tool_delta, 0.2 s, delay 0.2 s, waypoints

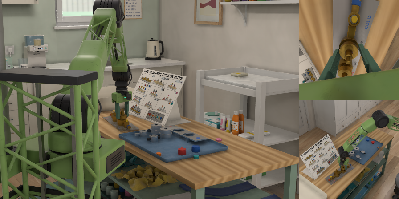R -151 578 2348, 0 100 0, -70 1 -71, 53. Base. Camera 628, 0 20 98, 100 0 0

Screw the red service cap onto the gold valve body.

R527496456500500487500 B500500500
